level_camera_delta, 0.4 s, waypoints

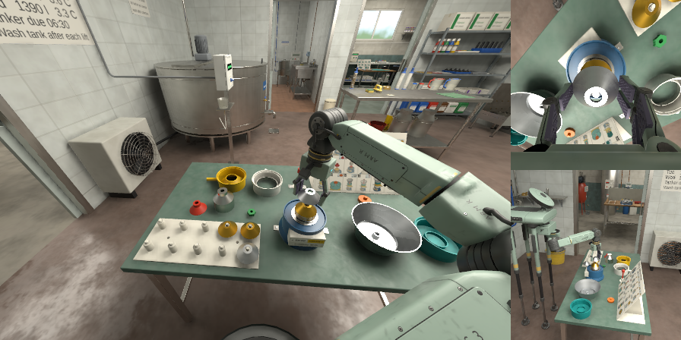R 181 398 414, 0 100 0, -72 0 69, 74. Base. Camera 587, 0 58 81, 100 0 0

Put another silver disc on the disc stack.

R500507499500500500494 B500500500
